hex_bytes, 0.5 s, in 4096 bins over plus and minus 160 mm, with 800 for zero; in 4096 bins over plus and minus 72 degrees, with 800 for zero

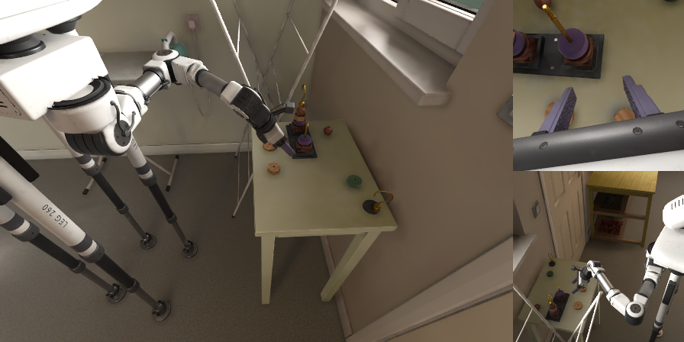R 90 504 595, 55 81 19, 31 1 -95, 66. Base. Camera 580, -1 73 69, 100 2 0

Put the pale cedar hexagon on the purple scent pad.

53894C7287C47A9853676800800800
